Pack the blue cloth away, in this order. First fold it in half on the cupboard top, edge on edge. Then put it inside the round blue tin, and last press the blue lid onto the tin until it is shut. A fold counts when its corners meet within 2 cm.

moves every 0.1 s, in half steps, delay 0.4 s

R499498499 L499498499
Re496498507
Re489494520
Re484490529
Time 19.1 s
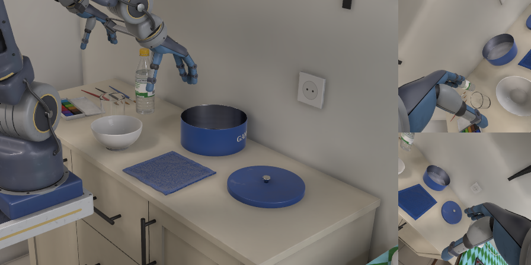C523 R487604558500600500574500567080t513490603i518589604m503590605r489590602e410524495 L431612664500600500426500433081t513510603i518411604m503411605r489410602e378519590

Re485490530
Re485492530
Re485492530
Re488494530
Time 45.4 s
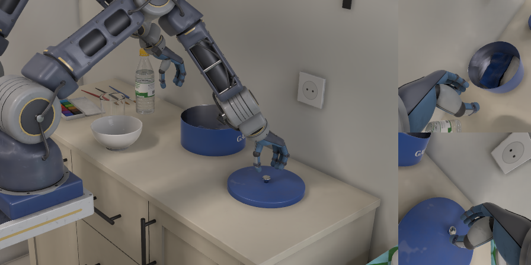C523 R547671597500600500582500557037t513514604i518564605m503564605r489564602e475562579 L476642670497600498418497443038t512486604i518436605m503436606r490435602e401540629

L431490504501502499500
L459494500
L484498499500502500500
hold
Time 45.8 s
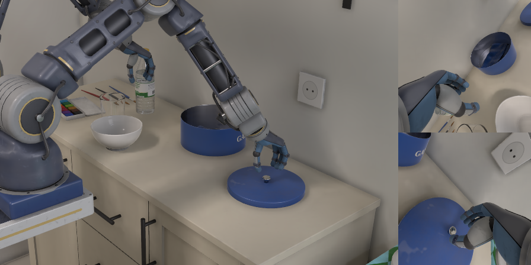C523 R547671597500600500582500557037t513514604i518564605m503564605r489564602e475562579 L457639671499600499417499445038t512486604i518436605m503436606r490435602e389534627

hold
R499520499
R500540500
R500544500
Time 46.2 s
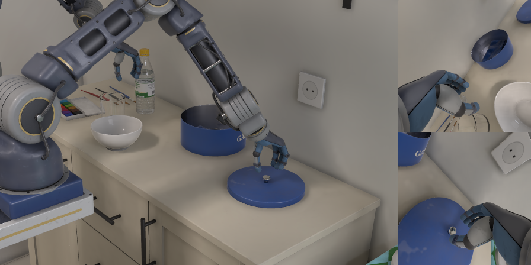C523 R547671597500600500582500557037t513514604i518564605m503564605r489564602e475562579 L450638672500600500416500446038t512486604i518436605m503436606r490435602e381533627

R500532500
R500516500
hold
hold
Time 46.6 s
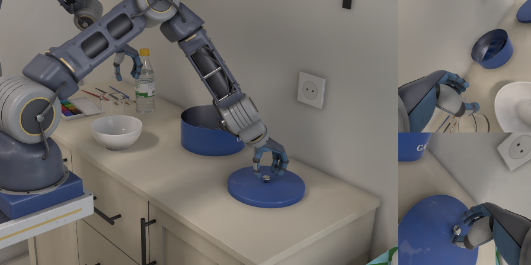C523 R547677597500600500582500557037t513514604i518564605m503564605r489564602e476568582 L450639672500600500416500446038t512486604i518436605m503436606r490435602e381533627

R500498497t499505500i500495500m500495500r500494500
R500496497
R499494499t500505500r500494500
R499494499t500504500i500495500m500495500r500494500
R499494499t500504500i500496500m500495500r500494500
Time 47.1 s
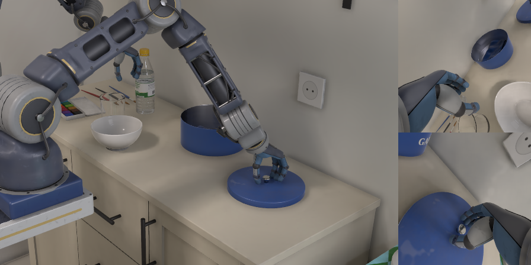C523 R547679597500600500582500557037t513514604i518564605m503564605r489564602e477570583 L450638672500600500416500446038t512486604i518436605m503436606r490435602e381533627

Rt500504500i500496500r500494500
Rt500504500i500495500m500495500r500494500
Rt500504500m500495500r500494500
Rt500504500i500495500m500495500r500494500
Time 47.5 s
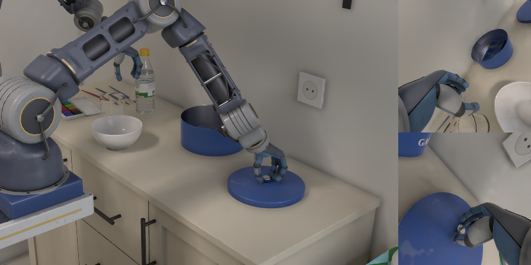C523 R547679597500600500582500557024t513520604i518556605m503556605r489555602e477569583 L450639672500600500416500446038t512486604i518436605m503436606r490435602e381533627

Rt500499500i500495500m501500500r500494500
Rt500499500i500495500m500501500r500494500
Rt500505499i500499499m500498499r500499499
Rt501512498i500498499m500496499
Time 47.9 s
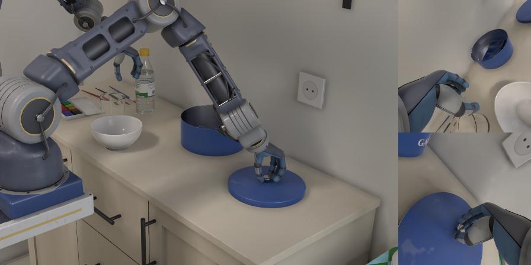C523 R547678597500600500582500557016t513523605i518552605m503552606r489548603e477569583 L450639672500600500416500446038t512486604i518436605m503436606r490435602e381533627

hold
Rt501511497i499496498
Ri499494498m500495498
Rt500510497i499493498m500493498r500499500
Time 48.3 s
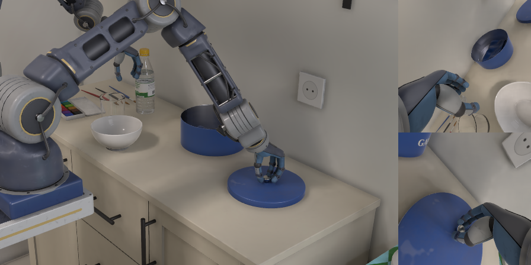C523 R547678597500600500582500557015t513523605i518550605m503552605r489544602e477569583 L450639672500600500416500446038t512486604i518436605m503436606r490435602e381533627

Ri500493498
R499492499
R499472499
R499446499
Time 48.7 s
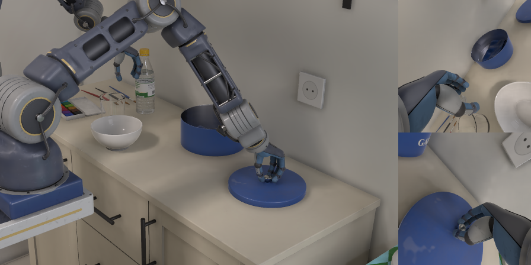C523 R547679597500600500582500557013t513526604i517550605m503552606r489545602e477569583 L450639672500600500416500446038t512486604i518436605m503436606r490435602e381533627

R496422504
R492408512t500511497
R484408529t500513496m500494497e469432463
R473418546t500514496i499494498
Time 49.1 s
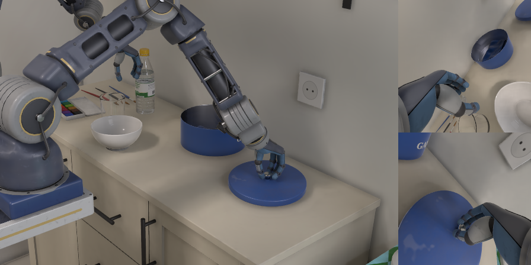C523 R547673597500600500582500557011t513526604i518548605m503550606r489544602e475564581 L450639672500600500416500446038t512486604i518436605m503436606r490435602e381533627

R464440565500494500500
R457462578500488500500m501493497
R455480586500488500500i500493498
R452492589500490500500
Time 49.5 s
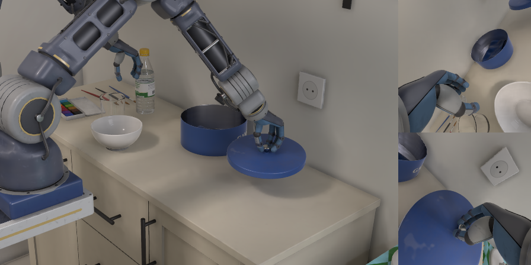C523 R544655603500600500582500557010t513526604i518548605m503550606r489544602e468550574 L450639672500600500416500446038t512486604i518436605m503436606r490435602e381533627

R451500588500490500500
R452500589500490500500
R452500589500492500500
R452500589500492500500
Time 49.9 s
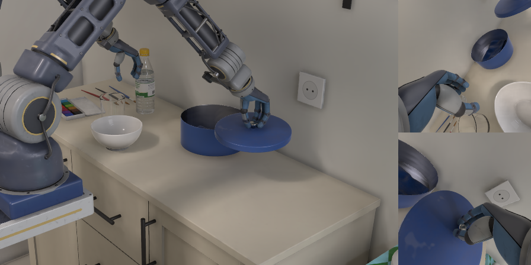C523 R535650621500600500577500564010t513527604i518548605m503551606r489544602e461548579 L450639672500600500416500446038t512486604i518436605m503436606r490435602e381533627

R453498588500490500500
R452498587500490500500e449536554
R455498584501492499500e452538551
R457500578501492499500
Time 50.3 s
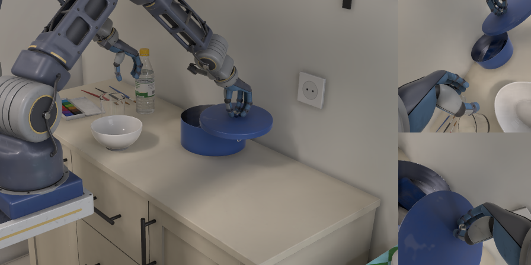C523 R526650638500600500573500568010t513527604i518548605m503551606r489544602e455551586 L450639672500600500416500446038t512486604i518436605m503436606r490435602e381533627

R468508561
R476516543500496500500
R488510522 L500498497
R495502506
